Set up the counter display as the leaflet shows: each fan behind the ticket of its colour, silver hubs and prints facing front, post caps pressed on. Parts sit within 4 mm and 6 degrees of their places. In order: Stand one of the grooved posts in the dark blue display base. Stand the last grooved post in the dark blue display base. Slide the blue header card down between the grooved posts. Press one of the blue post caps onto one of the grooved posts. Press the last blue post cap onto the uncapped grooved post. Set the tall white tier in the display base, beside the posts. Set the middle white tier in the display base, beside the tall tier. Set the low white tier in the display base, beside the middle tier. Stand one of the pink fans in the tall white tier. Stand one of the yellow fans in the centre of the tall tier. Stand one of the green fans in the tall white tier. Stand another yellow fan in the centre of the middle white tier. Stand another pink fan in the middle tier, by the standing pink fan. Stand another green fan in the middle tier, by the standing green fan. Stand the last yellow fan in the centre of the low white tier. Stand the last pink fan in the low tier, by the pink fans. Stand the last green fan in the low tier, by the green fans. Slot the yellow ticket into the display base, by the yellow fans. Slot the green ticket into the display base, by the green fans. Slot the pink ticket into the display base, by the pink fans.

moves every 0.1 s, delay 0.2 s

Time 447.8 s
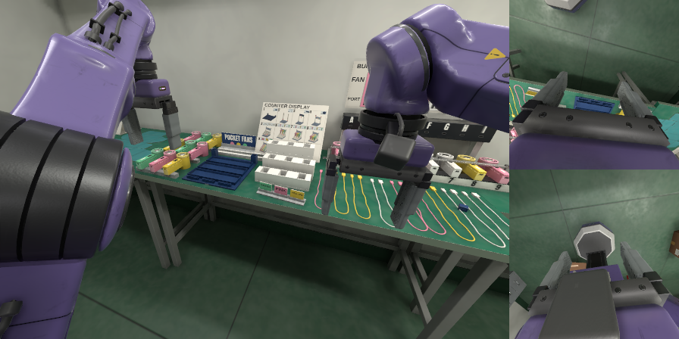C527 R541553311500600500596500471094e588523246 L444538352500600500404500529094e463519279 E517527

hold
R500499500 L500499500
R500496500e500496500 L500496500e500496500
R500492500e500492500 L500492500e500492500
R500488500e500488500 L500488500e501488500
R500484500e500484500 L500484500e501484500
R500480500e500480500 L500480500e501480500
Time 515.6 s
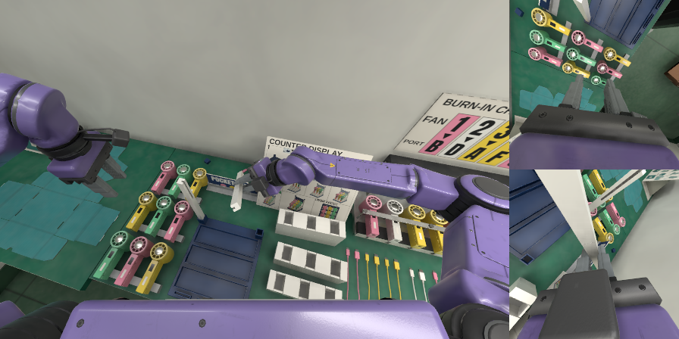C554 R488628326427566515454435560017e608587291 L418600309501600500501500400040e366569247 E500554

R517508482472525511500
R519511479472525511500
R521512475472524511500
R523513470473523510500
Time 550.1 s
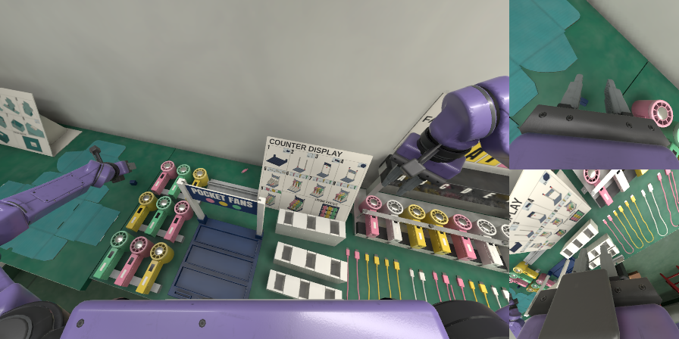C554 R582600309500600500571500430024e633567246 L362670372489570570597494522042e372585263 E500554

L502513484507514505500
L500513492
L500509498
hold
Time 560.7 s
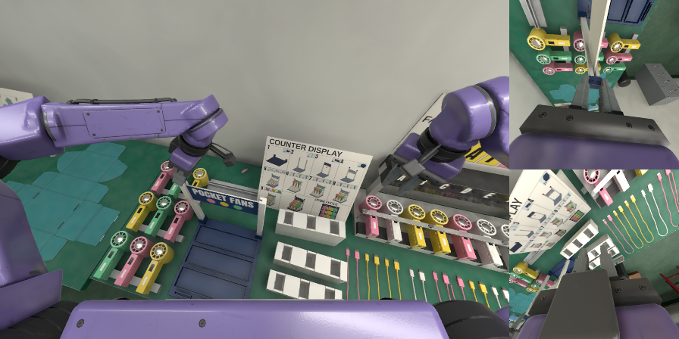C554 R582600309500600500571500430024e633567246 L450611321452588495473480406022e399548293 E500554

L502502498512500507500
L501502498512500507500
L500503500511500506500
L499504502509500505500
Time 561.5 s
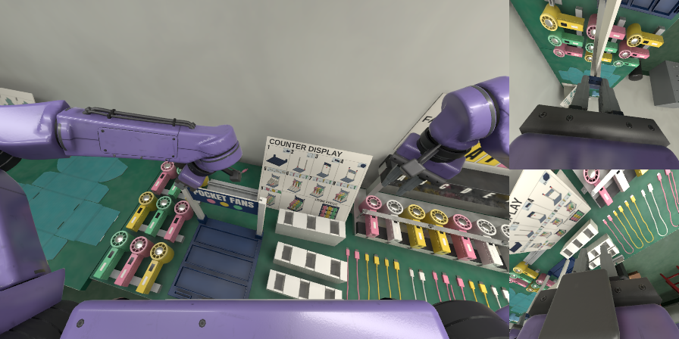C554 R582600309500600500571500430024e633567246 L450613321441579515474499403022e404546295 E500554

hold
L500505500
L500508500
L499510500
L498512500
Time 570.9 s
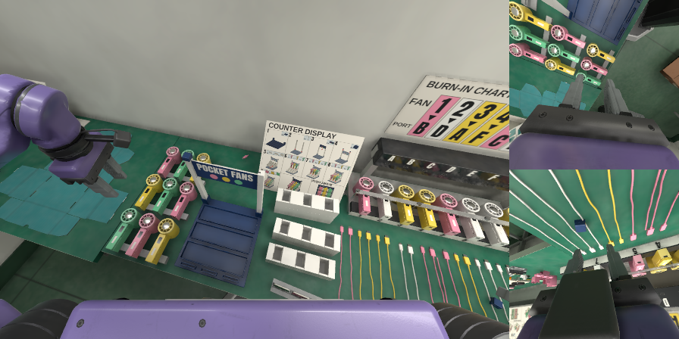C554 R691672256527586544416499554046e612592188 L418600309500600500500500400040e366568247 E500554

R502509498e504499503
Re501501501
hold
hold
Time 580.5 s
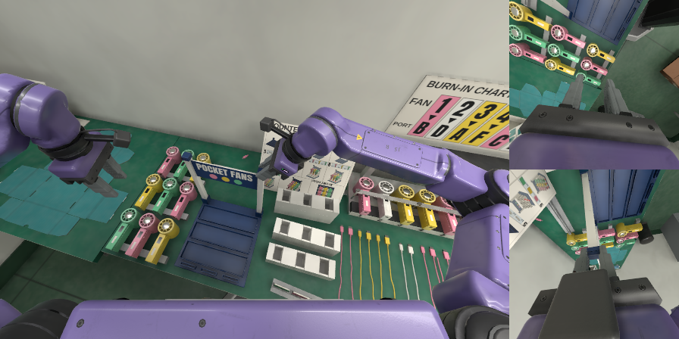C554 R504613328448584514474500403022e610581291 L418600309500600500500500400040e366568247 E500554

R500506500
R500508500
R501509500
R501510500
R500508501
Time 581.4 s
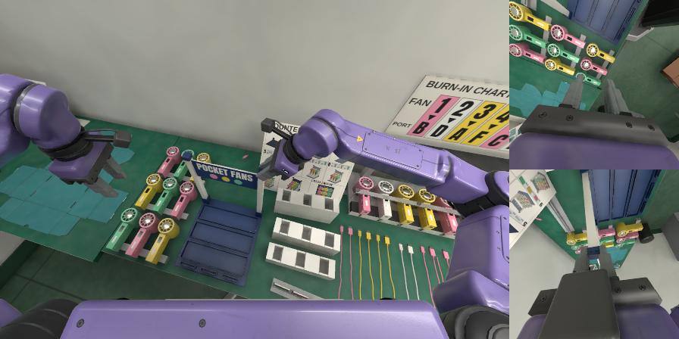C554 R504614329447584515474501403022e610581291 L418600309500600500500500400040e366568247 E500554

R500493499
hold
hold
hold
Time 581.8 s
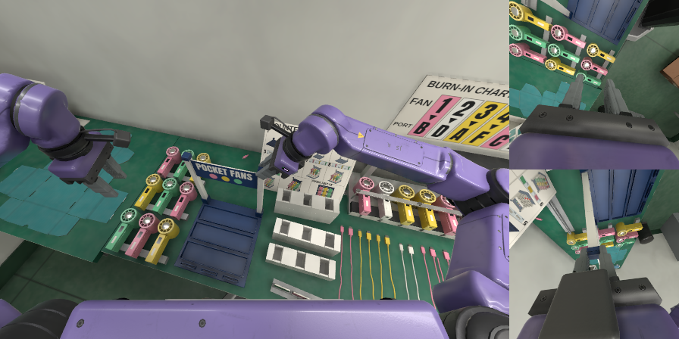C554 R504611328448584514474500403022e610580291 L418600309500600500500500400040e366568247 E500554

hold
R500504500
R500507500
R500507499
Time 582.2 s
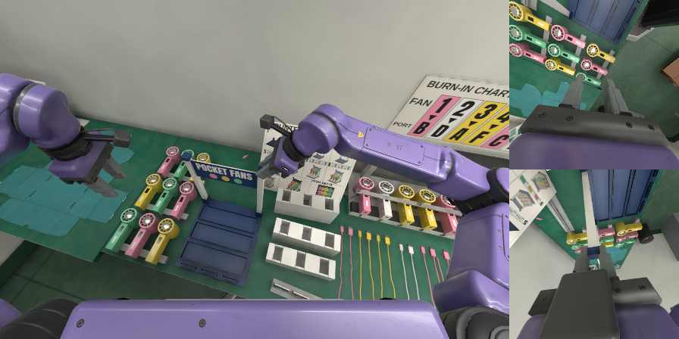C554 R504611328448584514474500403022e610580291 L418600309500600500500500400040e366568246 E500554

hold
R501501500
hold
hold
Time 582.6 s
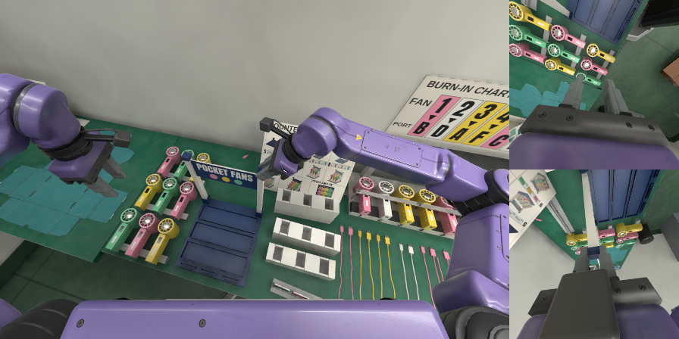C554 R504613328448584514474500403022e610580291 L418600309500600500500500400040e366568247 E500554

hold
R500500500500500499540
R500500500500500499540
R500500499500500500535
R500500500500500500500
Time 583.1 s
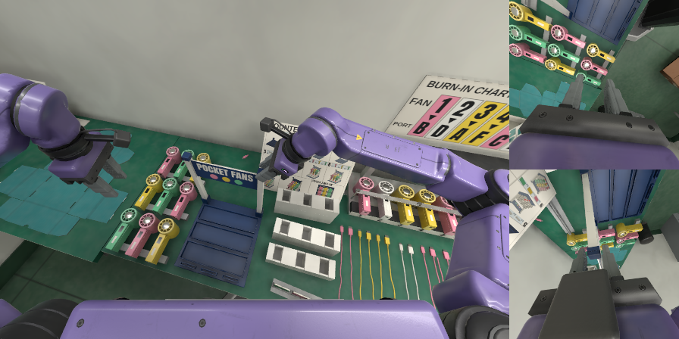C554 R504613328449585514474500403061e610580291 L418600309500600500500500400040e366568247 E500554

R500499500
R500495500
R501490500501499499500
R505485501504494497500e499494501
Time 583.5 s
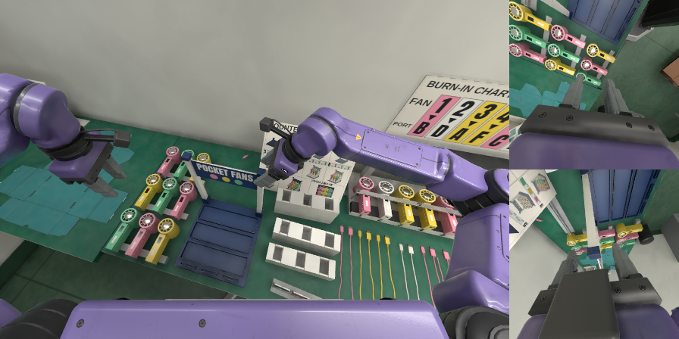C554 R504613328449585514474500403066e610580291 L418600309500600500500500400040e366568247 E500554

R511484502507489493500
R518490503512481488500
R523499504515475484500
R527508505516470482500
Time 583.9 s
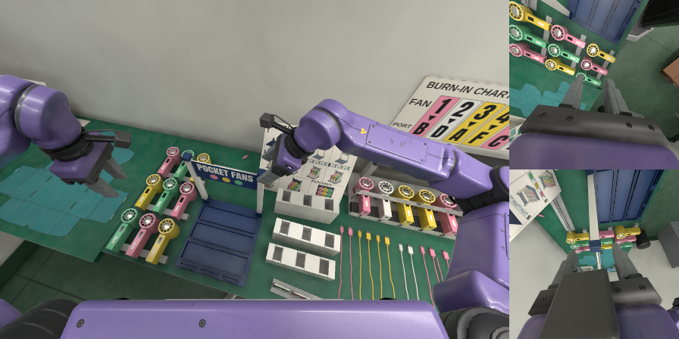C554 R506609329452586515483507402066e610579291 L418601309500600500500500400040e366568247 E500554

R528514505516468480500
R529520506515467479500
R529525505513466479500
R529531505511466479500
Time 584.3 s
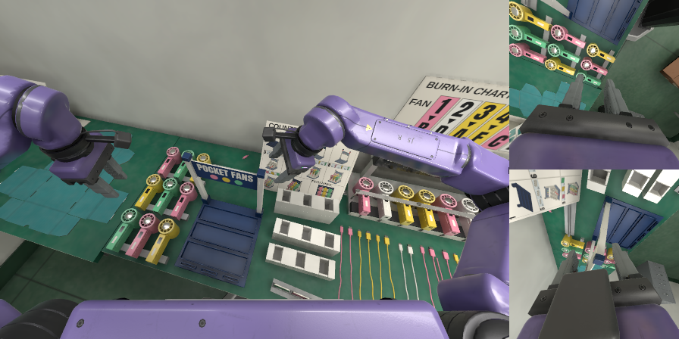C554 R517613331468593518527527408066e612571289 L418601309500600500500500400040e366568246 E500554

R529536505510466479500
R529542505508466479500e501501499
R529547505507465478500e499504501
R528552505505465478500
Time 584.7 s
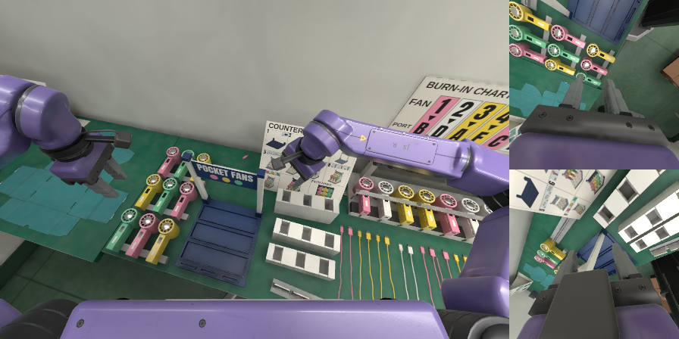C554 R526623333482596520564527428066e613569289 L418601309500600500500500400040e366568247 E500554

R527555505504467479500
R523555504502472482500
R518550503501479486500
R511538501501487491500
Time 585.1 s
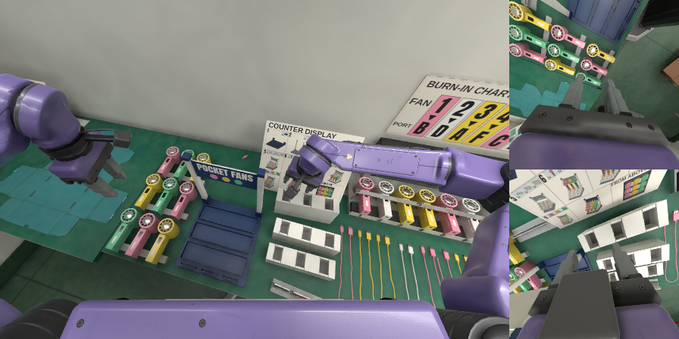C554 R535641334499597522592510463066e612571289 L418600309500600500500500400040e366568247 E500554

R505525500
R502512499
hold
R500501499500500500500
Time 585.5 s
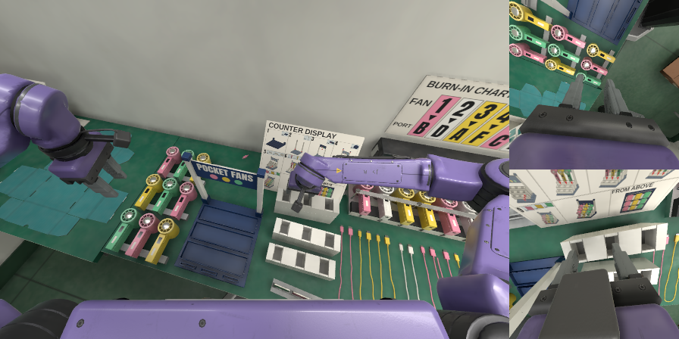C554 R539654335505597524598500478066e610574291 L418600309500600500500500400040e366568247 E500554

R500500500
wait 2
R500503500
R500508500
R500516499e500511500
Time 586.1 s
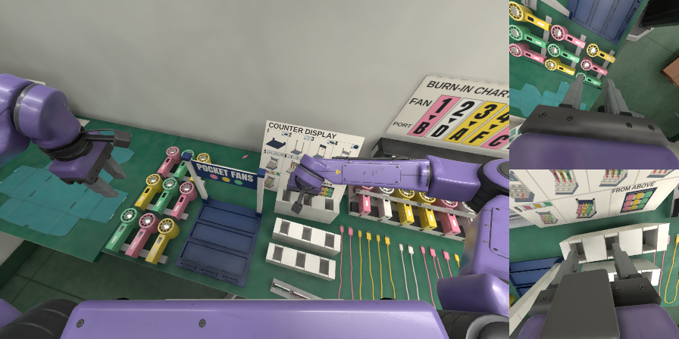C554 R539655335505597524598500478066e610574291 L418600309500600500500500400040e366568247 E500554

R500522500
R500525500
R500525500
R500522499
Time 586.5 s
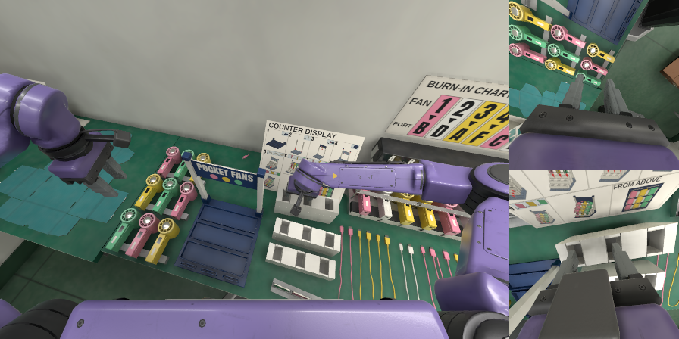C554 R539660335505597523598500478066e609577292 L418600309500600500500500400040e366568247 E500554

R500517500
R500510500
R500504500
hold
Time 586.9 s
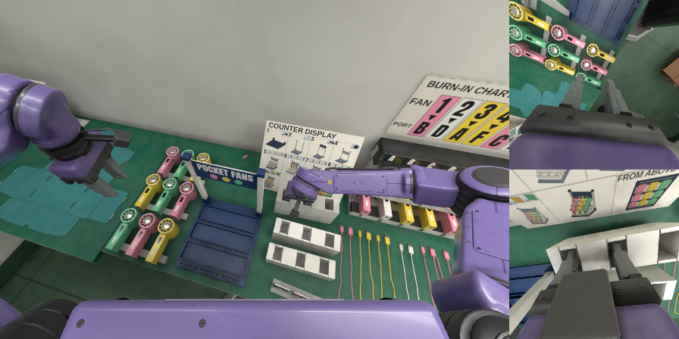C554 R539668335506597523598500478066e608580293 L418600309500600500500500400040e366568247 E500554

hold
hold
R500500500500500500460
R500500500500500500460
R500500500500500500460
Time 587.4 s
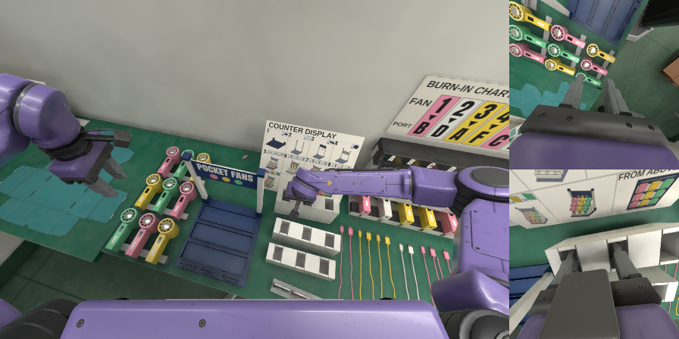C554 R539668335505597524598500478065e607581293 L418600309500600500500500400040e366568247 E500554

R500500500500500500490
R500499500500500500490
R500496500500500500490
R500490500
R502479498500499499500
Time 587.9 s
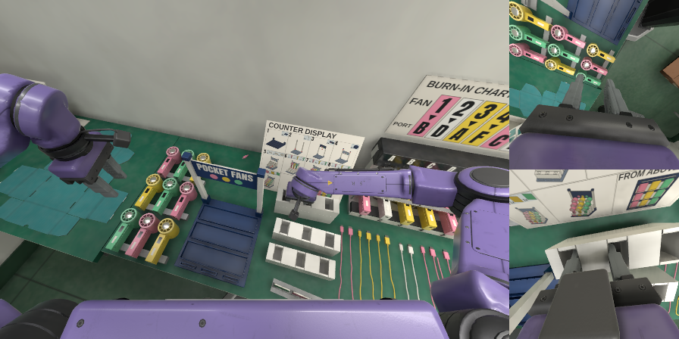C554 R539668335505597524598500478050e607581293 L418600309500600500500500400040e366568247 E500554

R503468495499498497500
R505455489498495494500e505476497
R505446483497494491500e504469497
R501440474496492489500e500465499
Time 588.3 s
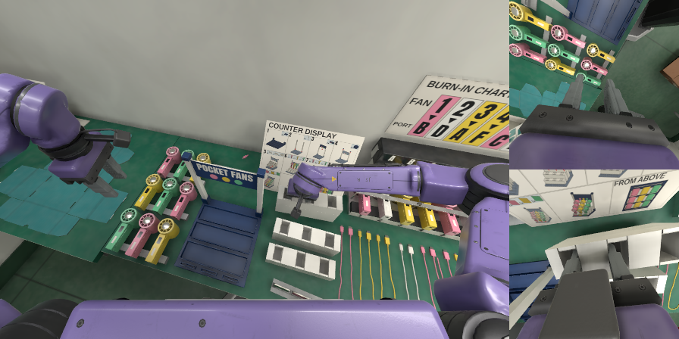C554 R540659333507597523598497481050e609575292 L418600309500600500500500400040e366568247 E500554

R495440468495492487500
R483444464495493488500
R471452463496494490500
R457463465498496493500
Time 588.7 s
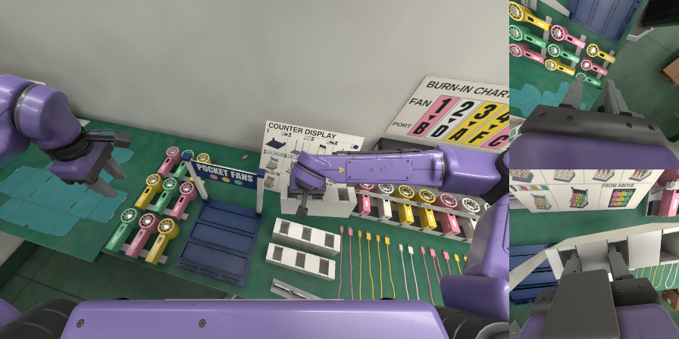C554 R539638323518596520598483490050e607563293 L417600309500600500500500400040e366568247 E500554

R447475468499498495500
R438489476500500498500e439497530
R433501484500502501500
R430513493501503504500
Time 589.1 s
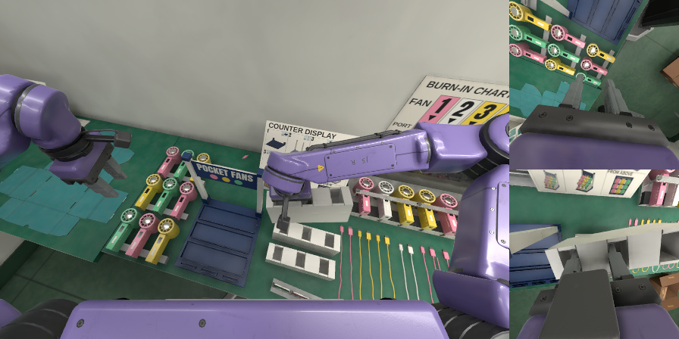C554 R522628312525595519597476493050e590555302 L418600309500600500500500400040e366568247 E500554

R430520500502504506500
R432527507503505508500
R434531513503506509500
R437534519503506509500e451535504
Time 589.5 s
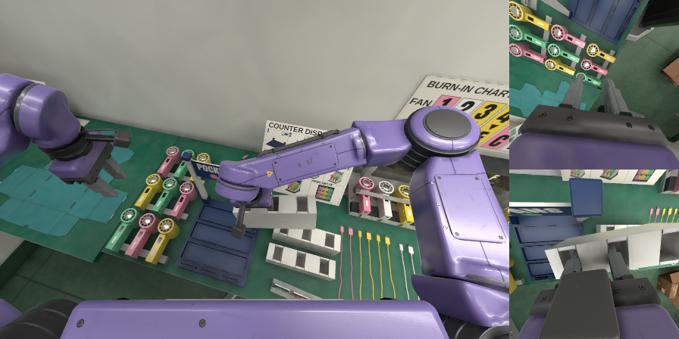C554 R498634311521596519597481488050e568562308 L418600309500600500500500400040e367568247 E500554

R439536523503506509500e454537501
R443538527503506509500
R448539528504506509500
R458538525503506508500
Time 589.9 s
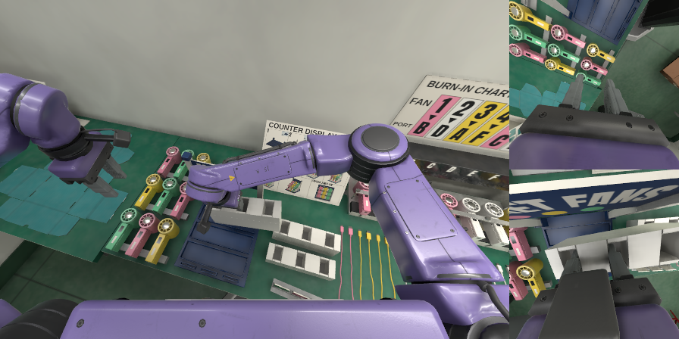C554 R479644317514597520598490481050e555570309 L418600309500600500500500400040e366568247 E500554

R469534519503504506500
R482526511502502504500
R492517505
R498509501
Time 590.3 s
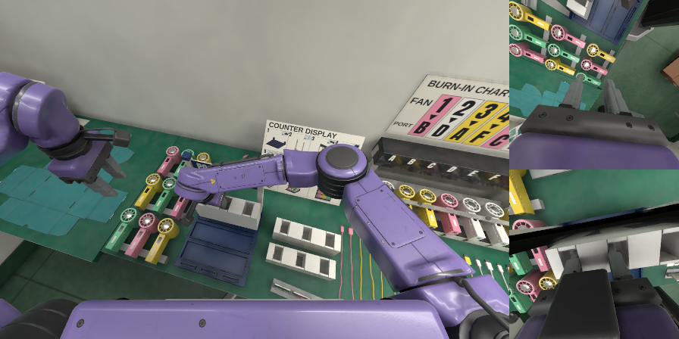C554 R465657325507597523597499475050e543581307 L418600309500600500500500400040e367568247 E500554

hold
hold
hold
hold
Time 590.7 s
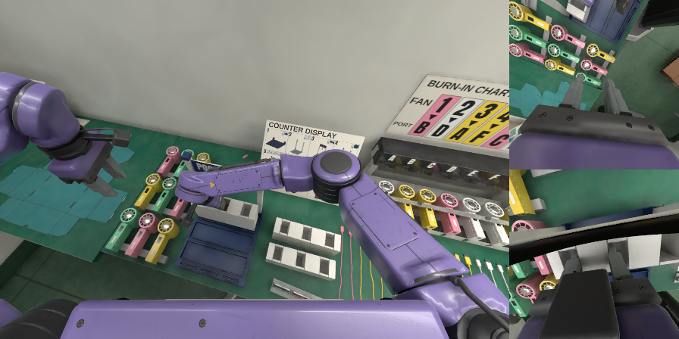C554 R464660326506597523597500475050e541584306 L418600309500600500500500400040e366568247 E500554

R500501500
R500504500
R500507500
R499510499499500500500
R500511499
R500512499
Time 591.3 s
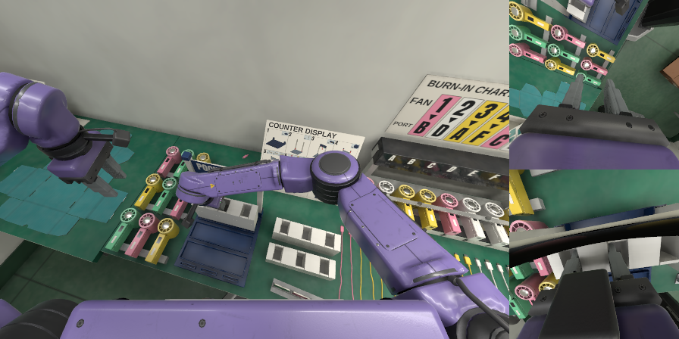C554 R464662326506597523597500475050e541586306 L418600309500600500500500400040e366568247 E500554

R500510500
R500508500
R500505500
hold
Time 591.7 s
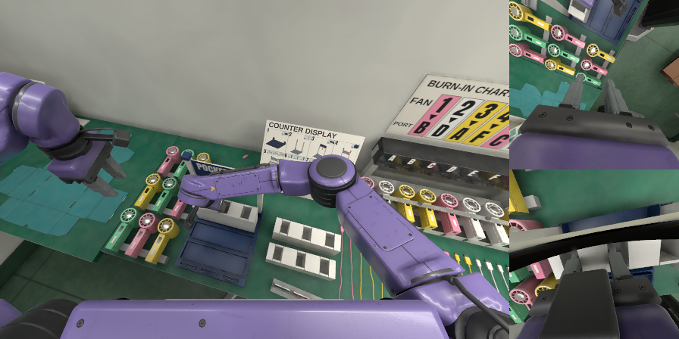C554 R464666326506597523597500475050e540588305 L418600309500600500500500400040e366568247 E500554

hold
hold
hold
R501503500500500500516
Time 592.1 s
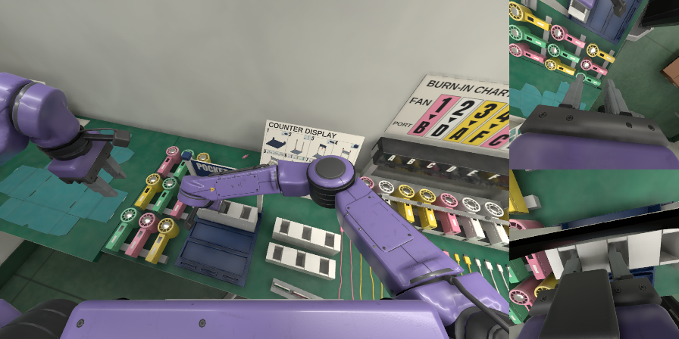C554 R463666326506597523597500475050e540588305 L418600309500600500500500400040e366568247 E500554

hold
hold
hold
R500497500
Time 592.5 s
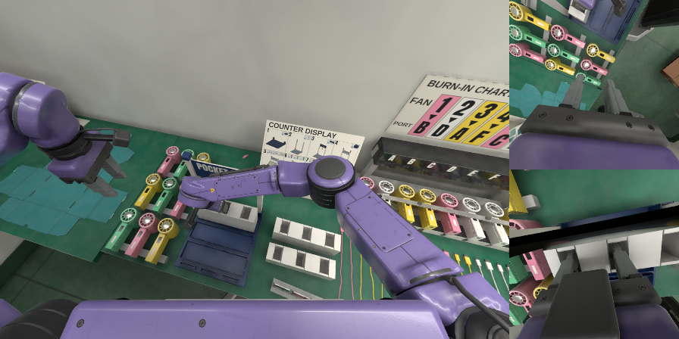C554 R464667326506597523597500475066e540588305 L418600309500600500500500400040e367568247 E500554

R500492500
R500485500
R501478500
R505473496499500500500
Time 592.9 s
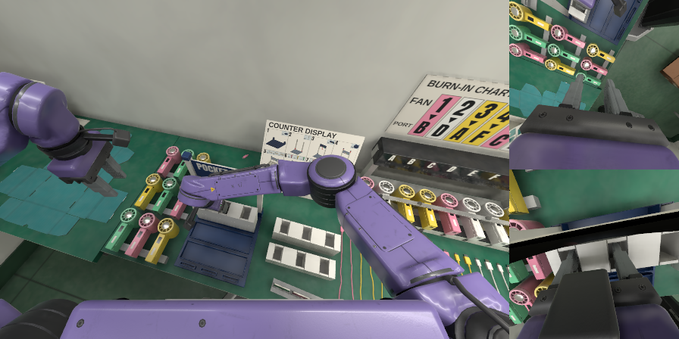C554 R464665326506597523597500474066e540588305 L418599309500600500500500400040e366568247 E500554

R511471490e516486506
R521468481498501501500
R531464472497501501500
R541461467496501501500
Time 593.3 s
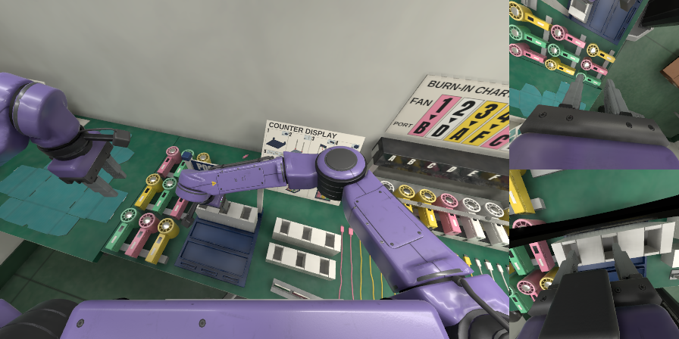C554 R467655323506597522597500474066e546582307 L418600309500600500500500400040e367568247 E500554

R548461464495500501500
R553465465494501501500
R558470467494501501500
R563479471494501500500e564493492
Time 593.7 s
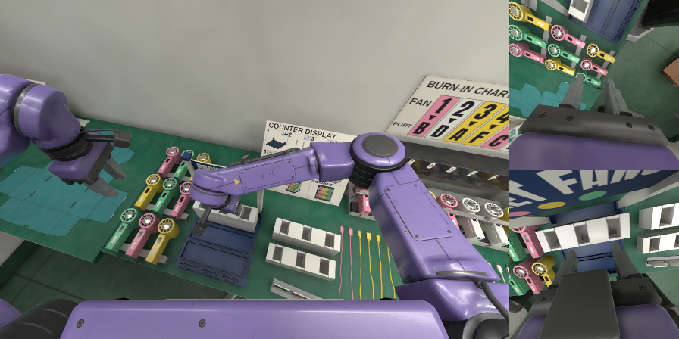C554 R482642311503598518597502474066e563574310 L418600309500600500500500400040e366568247 E500554

R566490476493501500500e568499486
R568503483493501500500
R568516490493501501500
R566527497493501501500
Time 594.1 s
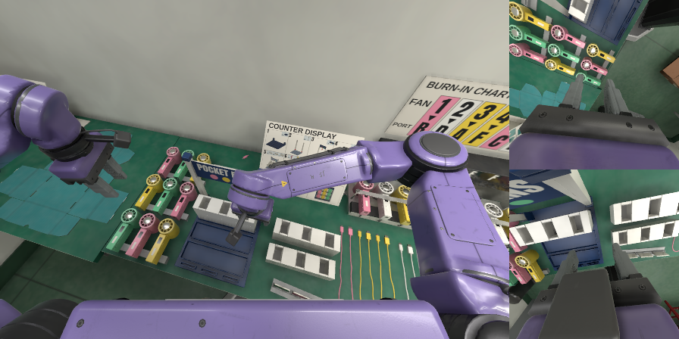C554 R502637303502599511596501473066e581573307 L418600309500600500500500400040e366568247 E500554

R561536503493501501500
R554540507494501500500e546517464
R545540510495500500500e535516469
R533536509497500500500
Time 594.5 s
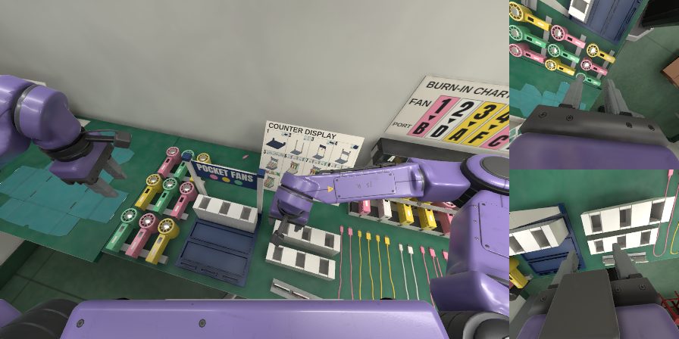C554 R526648303500600503596501472066e608577293 L417600309500600500500500400040e366568247 E500554

R520530507
R510523503
R504518501
R501512500
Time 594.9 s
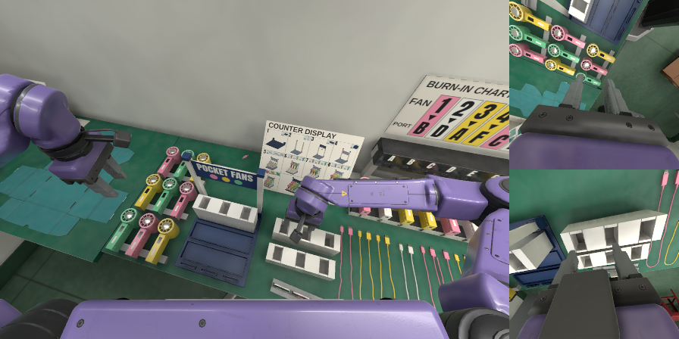C554 R535659306500600500596500472066e614581287 L417600309500600500500500400040e366568247 E500554

hold
hold
hold
hold
